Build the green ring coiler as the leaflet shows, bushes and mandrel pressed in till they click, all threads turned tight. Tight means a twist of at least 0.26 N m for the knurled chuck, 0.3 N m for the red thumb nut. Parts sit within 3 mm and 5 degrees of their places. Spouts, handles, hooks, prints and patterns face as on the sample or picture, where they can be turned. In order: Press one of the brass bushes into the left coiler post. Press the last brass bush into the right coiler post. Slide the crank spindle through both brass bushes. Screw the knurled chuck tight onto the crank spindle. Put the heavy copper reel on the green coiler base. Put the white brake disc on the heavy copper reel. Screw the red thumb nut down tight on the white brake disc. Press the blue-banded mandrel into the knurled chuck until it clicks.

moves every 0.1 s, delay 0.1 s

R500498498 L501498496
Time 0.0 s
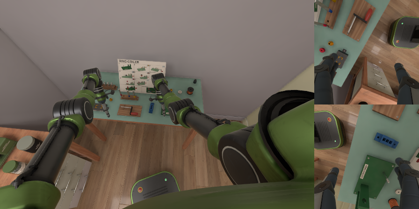C557 R511713386500600500468500595126t500425646i512574647m488574647e531627325 L418690372500600500532500405126t500575645i512426647m488426647e430603309

hold
hold
hold
R501499498
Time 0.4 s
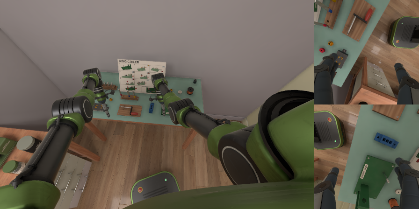C557 R510713386500600500468500595126t500425646i512574647m488574647e531627325 L418690372500600500532500405126t500575645i512426647m488426647e430601310

Le500502498
hold
hold
hold
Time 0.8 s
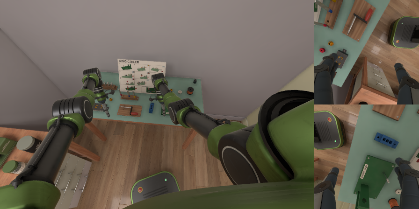C557 R511713386500600500468500595126t500425646i512574647m488574647e531627325 L418690372500600500532500405126t500575645i512426647m488426647e430602309

hold
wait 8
R500498498500499500500t500501500i500499500m500499500 L501498496501501500500t500499500i500501500m500501500
R496498500501495500500t500509500i500491500m500491500 L502500500504504499500t500491500i500509500m500509500
R492496502501489501500t500512500i500488500m500488500 L505504504508508499500t500488500i500512500m500512500
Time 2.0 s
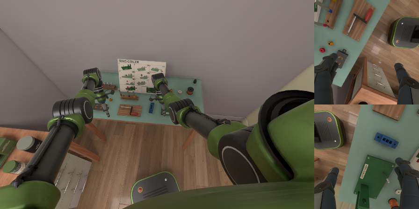C557 R511713386500600500467500595126t500426646i512573647m488573647e531627325 L418690372500600500532500405126t500574646i512427647m488427647e430604308

R485495506502479501500t500511499i500489499m500489499 L509508512515515497500t500489500i500511500m500511500
R479492509502470502500t500510499i500490499m500490499 L512512518520521496500t500489500i500511500m500511500
R473490511502462502500t500511500i500489500m500489500 L515512520526526496500t500489500i500511500m500511500
R470488511502458502500t500512500i500488500m500488500 L517509518529529496500t500489500i500511500m500511500
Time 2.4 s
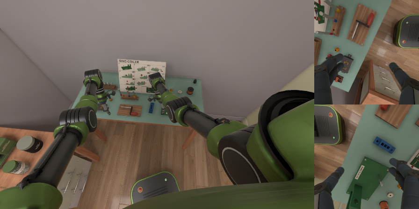C557 R506712388498600501447498585099t500441645i512557646m488557646e526623327 L420693377504599515517514402099t500559646i512442647m488442647e433615302

R469487511502456502500t500512500i500488499m500488499 L520503511531531496500t500489500i500511500m500511500
R470485510502455502500t500512495i500488494m500488494 L521496504531531496500t500489497i500511496m500511496
R470483510502455502500t500512490i500487489m500487489 L523489496532531497500t500489492i500511491m500511491
R470482509501455501500t500513485i500487486m500487486 L525483489532530497500t500488486i500513485m500513485
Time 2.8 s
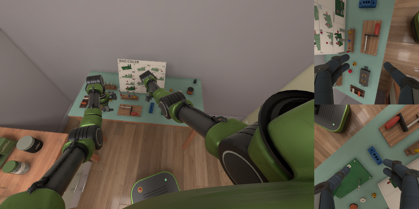C557 R496709392495600502415495552068t500457643i512541643m488541643e519619328 L427694381518589542487544411070t500545644i512457645m488457645e436632286

R470481510501456501500t500512489i500489490m500489490 L526478482533530498500t500488487i500512488m500512488
R469481509501455501500t500511494i500490495m500490495 L527473477533530498500t500489491i500511492m500511492
R469481509501455501500t500503500i500499500m500499500 L528470473533530498500t500499500i500500499m500500499
R470480508501455500500t500507497i500495498m500495498 L529466469533530499500t500491495i500506497m500506497
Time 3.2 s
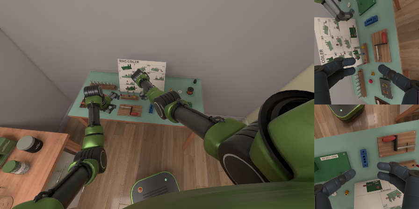C557 R486703396493600499400493506039t500471630i512527631m488527631e514618326 L435688377537570561464571440041t500530630i512472631m488472631e439645267

R470479509502455500500t500504499i500496499m500496499 L530463465534529499500t500495498i500503499m500503499
R470479509502456500500t500508496i500494497m500494497 L530461462534529499500t500487493i500510496m500510496
R470479508502455499500t500514493i500489496m500489496 L531459459534528499500t500498500i500501500m500501500
R470478507502455499500t500503499i500498500m500498500 L533457458535528500500t500503502i500499501m500499501
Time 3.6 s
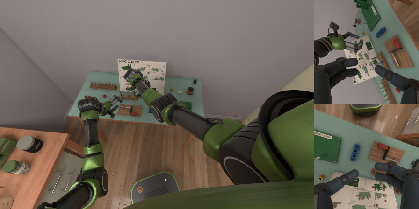C557 R475696400494600497412493454023t500481626i512521629m488521629e511619324 L446674366561544566451587488026t500521626i512478629m488478629e443652249

R470478507502455499500t500496503i500502502m500502502 L534456456535527500500i500497502m500497502
R470478507502456499500 L534454455535527500500
R471478507502456499500 L535453453535527500500
R471478506502456499500 L535453453536527500500
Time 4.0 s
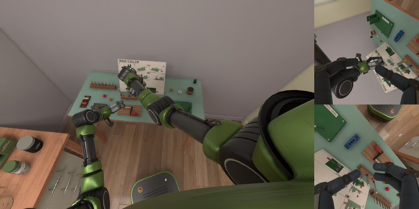C557 R467691402497600497438495421027t500478629i512522630m488522630e509620321 L456662354577523559453584528034t500526629i512475630m488475630e446654234

R471478506503457499500 L535454453535526500500
R473479505503459499500 L533457456533524500500
R478482504503467499500 L527464463527519500500
R484487503502475499500 L521473473520514500500
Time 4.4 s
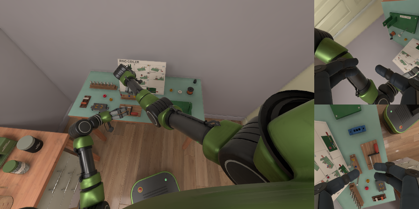C557 R458684404499600498480498402028t500477629i512522631m488522631e508620320 L467647340591505541466566567034t500526629i512475630m488475630e449654225

R491491502502485500500 L513484483513509500500
R496495501501492500500 L508491491
hold
hold
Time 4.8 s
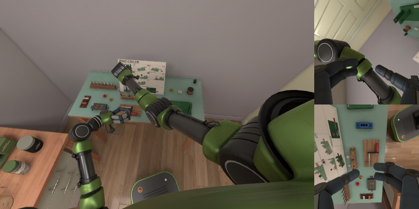C557 R454682405500600499497499400028t500477629i512522631m488522631e507620320 L471642334595500532473555579034t500526629i512475630m488475630e450654223

hold
L501499498
hold
hold
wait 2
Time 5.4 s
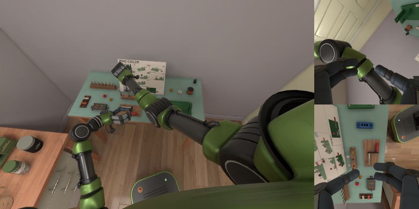C557 R454682405500600499497499400028t500477629i512522631m488522631e508620320 L471642334595500532473555579034t500526629i512475630m488475630e450654223

hold
R501498498 L502499499
hold
R502498497 L502499498
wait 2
R501499499
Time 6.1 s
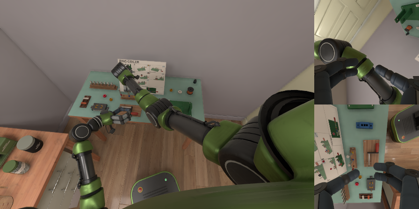C557 R454681405500600499497499400028t500477629i512522631m488522631e508621320 L471642334595500532473555579034t500526629i512475630m488475630e450654222

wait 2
B503499496
B510498485
B521495469
B532491453
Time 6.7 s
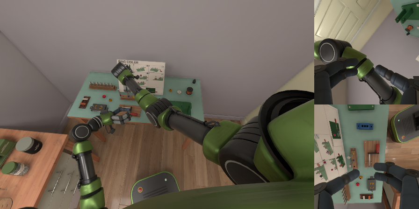C557 R454681406501600500497500400028t500477629i512522631m488522631e509620323 L471641334595500532473555579034t500526629i512475630m488475630e450654227

B541488440
B547486432
B550486428
B549485428
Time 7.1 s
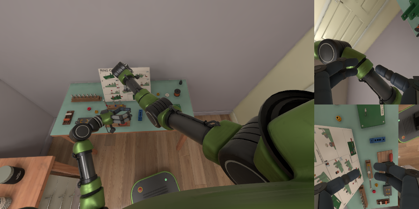C557 R455682406501600499497499400028t500477629i512522631m488522631e511620323 L472642334595500532473555579034t500526629i512475630m488475630e450654227

B545486432
B539488441
B531492453
B520495468
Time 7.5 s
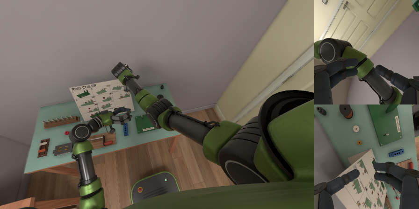C558 R454682404500600499497499400028t500477629i512522631m488522631e508621317 L471642332595500532473555579034t500526629i512475630m488475630e450654220

B509497485
hold
hold
hold
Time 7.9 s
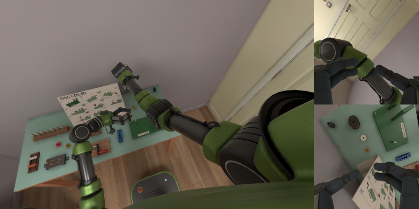C557 R455681404500600499497499400028t500477629i512522631m488522631e508621318 L471641333595500532473555579034t500526629i512475630m488475630e450654221

hold
hold
hold
hold
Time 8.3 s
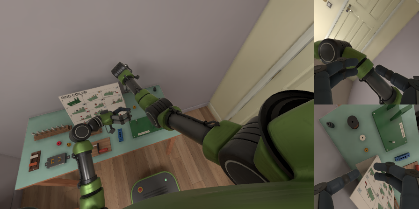C557 R454682405500600499497499400028t500477629i512522631m488522631e508620320 L471642334595500532473555579034t500526629i512475630m488475630e450654223

hold
hold
hold
hold
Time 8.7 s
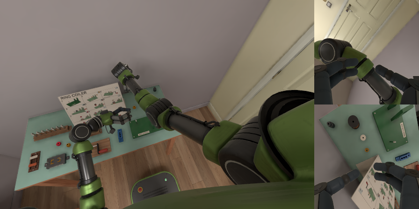C557 R454681405500600500497500400028t500477629i512522631m488522631e508621320 L471641333595500532473555579034t500526629i512475630m488475630e450654222

hold
hold
R501500499 L501501499
R501503498e499503501 L501504498e500504501
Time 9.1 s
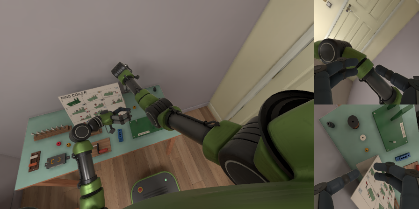C557 R454682405500600499497499400028t500477629i512522631m488522631e508621320 L471642334595500532473555579034t500526629i512475630m488475630e450654222

R501509498e499508501 L501509498e500510501
R501516498e499515502 L501516499e499517502
R501522499e499520502 L501522499e499523502
R501528500e499524502 L501529500e500526501
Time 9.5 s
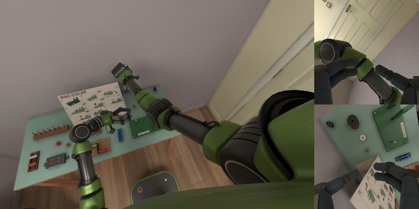C557 R454682405500600499497499400028t500477629i512522631m488522631e508622320 L471642334595500532473555579034t500526629i512475630m488475630e450655222

R501533500e499526502 L501533499e500528500
R501532499e499527502 L501532499e500529501
R501530499e499527501 L501530499e500529501
R501528498e499527501 L501528499e499529502
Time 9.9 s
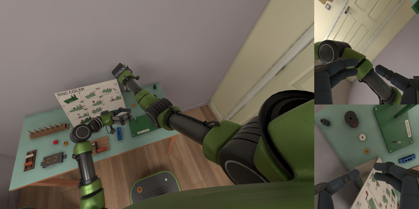C557 R454683405500600499497499400028t500477629i512522631m488522631e508622320 L471643333595500532473555579034t500526629i512475630m488475630e450655222

R501528499e499527501 L501529499e499529502
R501529499e499527502 L501529499e499529502
R501528499e499527502 L501528499e499529502
R501528499e499527501 L501528499e499529502
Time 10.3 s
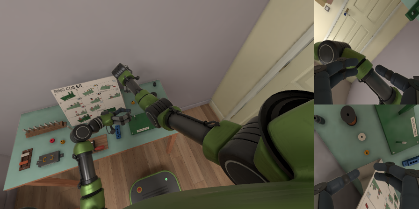C557 R454683405500600499497499400028t500477629i512522631m488522631e508622320 L471643334595500532473555579034t500526629i512475630m488475630e450655222

R501526499e499527501 L501527499e499529502
R501527499e499527501 L501528499e499529502
R501528499e499527501 L501528499e499529502
R501528499e499527501 L501529499e499529502
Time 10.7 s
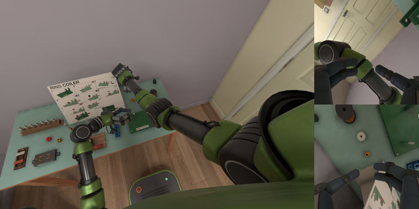C557 R454683405500600499497499400028t500477629i512522631m488522631e508620320 L471643334595500532473555579034t500526629i512475630m488475630e450654222

R501528499e499527501 L501528499e499529502
R501527499e499527501 L501527499e499529502
R501527499e499527501 L501527499e499529502
R501528499e499527501 L501528499e499529502
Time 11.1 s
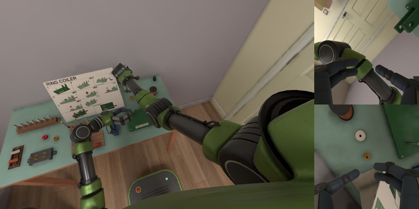C557 R454683405500600499497499400028t500477629i512522631m488522631e508620320 L471643334595500532473555579034t500526629i512475630m488475630e450654222

R501528499e499527501 L501529499e500529502
R501528499e499527501 L501529499e499529502
R501525499e500528501 L501526499e499529502
R501520499e500527501 L501520499e499528503
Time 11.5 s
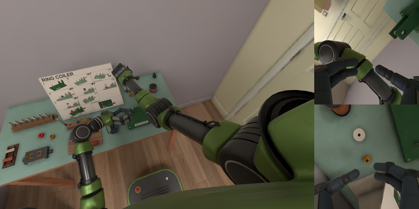C557 R454683405500600499497499400028t500477629i512522631m488522631e508622320 L471643334595500532473555579034t500526629i512475630m488475630e450655222

R501513499e500520501 L500513499e499521503
hold
hold
L501501499
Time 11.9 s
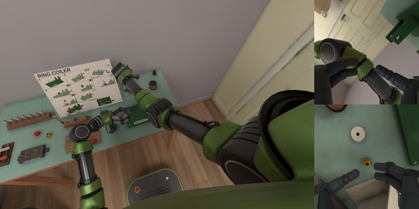C557 R454681405500600499497500400028t500477629i512522631m488522631e508621320 L471641333595500532473555579034t500526629i512475630m488475630e450654222

hold
hold
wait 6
R500506499
R499513499
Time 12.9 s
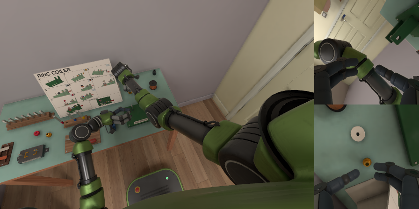C557 R454681405500600499497499400028t500477629i512522631m488522631e508621320 L471641334595500532473555579034t500526629i512475630m488475630e450654222

R498522499
R498527499501499501500
R499526499
R500522499
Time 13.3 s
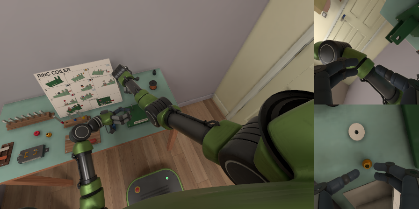C557 R454688405500600500498500400028t500477629i512522631m488522631e507619321 L471641334595500532473555579034t500526629i512475630m488475630e450654222

R500514499
hold
hold
R501500499
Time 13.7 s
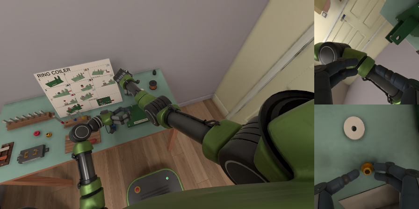C557 R453693405500600500498500400028t500477629i512522631m488522631e506618321 L471641334595500532473555579034t500526629i512475630m488475630e450654222

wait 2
Rt500505500i500495500m500495500
hold
Rt500505500i500495500m500495500
Rt500505500i500495500m500495500
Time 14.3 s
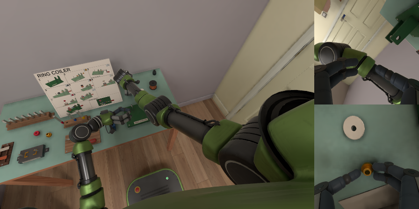C557 R453693405500600500498500400020t500481629i512518631m488518631e506618321 L471641334595500532473555579034t500526629i512475630m488475630e450654222

Rt500505500i500495500m500495500
Rt500505500i500495500m500495500
Rt500505500i500495500m500495500
Rt500501500i500499500m500499500
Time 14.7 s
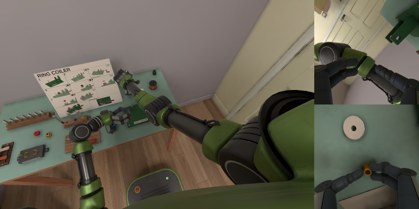C557 R453693405500600500498500400010t500486630i512513631m488513631e506618321 L471641334595500532473555579034t500526629i512475630m488475630e450654222

Rt500502498i500499499m500499499
Rt500504497i500497498m500497498
Rt500506496i500496497m500496497
Rt500505497i500496498m500496498
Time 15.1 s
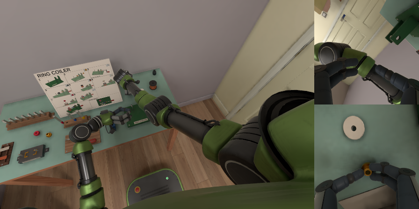C557 R453693405500600500498500400009t500487629i512513630m488513630e506618321 L471641334595500532473555579034t500526629i512475630m488475630e450654222

R501498499 L501499501
R502490499i500496498 L505500509
R503480497498501502500 L509500520
R510471492493506507500 L516501536
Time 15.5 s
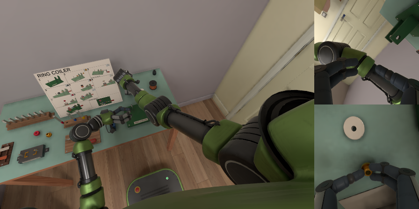C557 R454691405499600500498500400009t500488628i512513630m488513631e507619321 L472642336595500532473555579034t500526629i512475630m488475630e449654224

R518467486486511513500 L521502548
R527466479480515518500 L521501549
R533465474476517522500 L519501541
R536465470474518524500 L512500526
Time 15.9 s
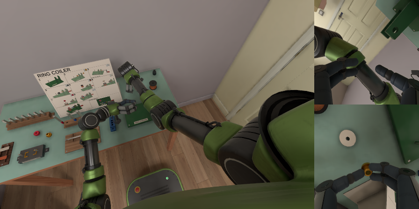C557 R460681400482597484486482403009t500488628i512513630m488513631e515626319 L478642350595500532474555579034t500526629i512475630m488475630e446654236

R537465467473518526500 L507499512501499501500
R537464466472518526500
R537464464472518526500 L501499500
R536464463472518526500
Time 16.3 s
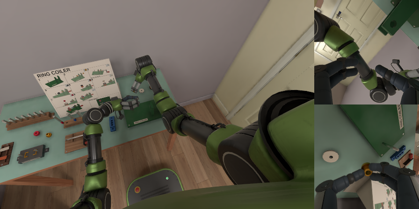C557 R470670389453581465477451416009t500488628i512513630m488513631e528634317 L479642353595500532473554580034t500526629i512475630m488475630e446654239

R536465462472518526500
R534465461472518526500
R532465459471518526500
R529465456471518526500
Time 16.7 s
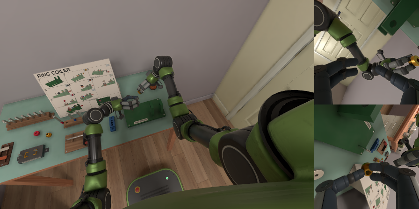C557 R479659377426553458480423439009t500488628i512513630m488513631e539641310 L479642354595500532473554579034t500526629i512475630m488475630e446654239

R525465454471518526500
R519467453471516524500t500504499i500495497m500495497
R513469454473515522500
R508476461477511518500
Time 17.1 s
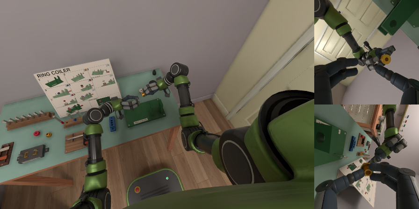C557 R485648364409519463494406467009t500487629i512513630m488513630e547648298 L479642354595500532473554579034t500526629i512475630m488475630e446654239

R504482470483508513500
R502489481490504508500
R501494490495502505500
hold
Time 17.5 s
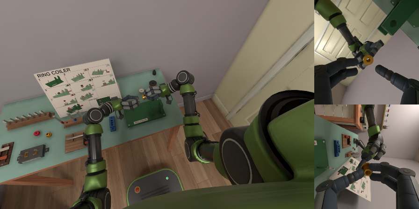C557 R487643357405503468503402482009t500487629i512513630m488513630e549650290 L479642354595500532473554579034t500526629i512475630m488475630e446654239

hold
R500499498499500500500
hold
hold
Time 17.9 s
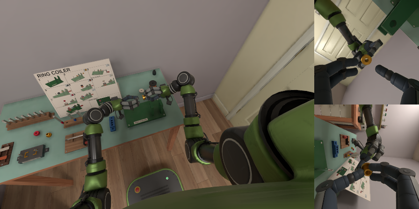C557 R487643356405502468504402483009t500487629i512513630m488513630e549651289 L479642354595500532473554579034t500526629i512475630m488475630e446654239

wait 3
R499499500
L499499499
hold
R499500499
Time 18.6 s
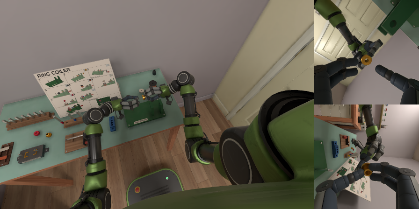C557 R486643356405502468504401483009t500487629i512513630m488513630e549651289 L479642354595500532473554579034t500526629i512475630m488475630e446654239

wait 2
L502500499501500498500
L504501500501500495500
L508502501502500492500
L512502503503500490500
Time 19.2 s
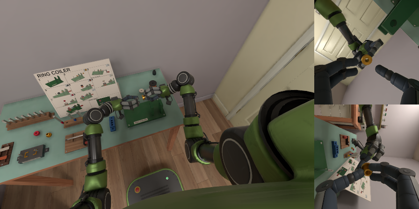C557 R486643356405502468504401483009t500487629i512513630m488513630e549651289 L479642354595497532474554580034t500526629i512475630m488475630e446654239

L514500504503499492500
L514500504502499494500
L511499502
L507499501
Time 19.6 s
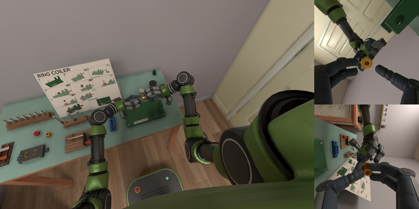C557 R486643356405502468504401483009t500487629i512513630m488513630e549651289 L484642355594489533478554581034t500526629i512475630m488475630e446654238

hold
L502499499
hold
hold
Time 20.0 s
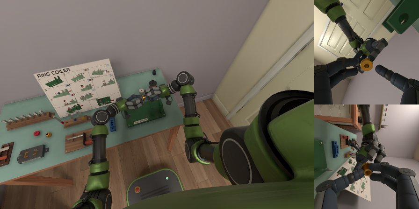C557 R486643356405502468504401483009t500487629i512513630m488513630e549651289 L485642356594488533478554581034t500526629i512475630m488475630e446654238

hold
Lt500496500i500504500m500504500
Lt500495500i500505500m500505500
Lt500495500i500505500m500505500
Lt500495500i500505500m500505500
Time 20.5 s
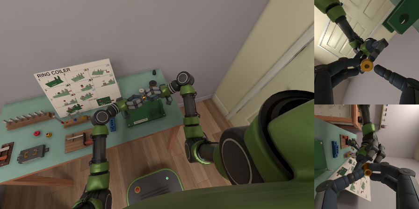C557 R486643356405502468504401483009t500487629i512513630m488513630e549651289 L485642356594488533478554581024t500521629i512480630m488480630e446654238

Lt500495500i500505500m500505500
Lt500495500i500505500m500505500
Lt500501500i500505500m500505500
L500499499t500499500i500501500m500501500
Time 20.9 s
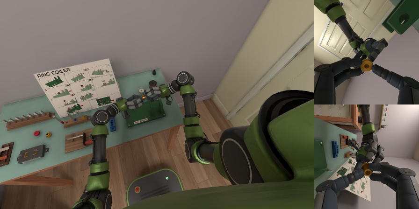C557 R486643356405502468504401483009t500487629i512513630m488513630e549651289 L485642356594488533478554581018t500519630i512483631m488484631e446654238

Lt500496497i500502498m500502498
Lt500494497
Lt500495498i500503499m500502499
Li500503499m500503499
